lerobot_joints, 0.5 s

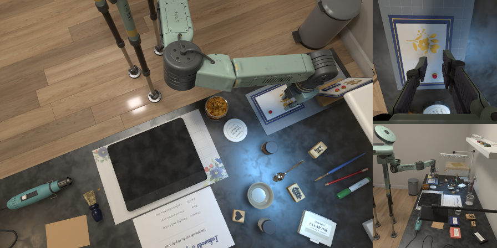R joints 45 104 -94 99 -79 80 -16, 758 53 71, 7 3 -100, 94 -34 6, 27. Torso joints 595. Base. Camera 710 -404 886, -18 16 -97, 70 72 -1
{"j1.pos": 44.7, "j2.pos": 104.2, "j3.pos": -94.5, "j4.pos": 99.4, "j5.pos": -78.9, "j6.pos": 79.8, "j7.pos": -16.5, "grip.pos": 23, "t1.pos": 595.0, "forward.pos": 0.0, "left.pos": 0.0, "turn_left.pos": 0.0}

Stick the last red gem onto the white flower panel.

{"j1.pos": 34.5, "j2.pos": 105.0, "j3.pos": -94.6, "j4.pos": 103.7, "j5.pos": -85.9, "j6.pos": 72.8, "j7.pos": -0.5, "grip.pos": 23, "t1.pos": 595.1, "forward.pos": -0.2, "left.pos": -0.2, "turn_left.pos": 0.0}
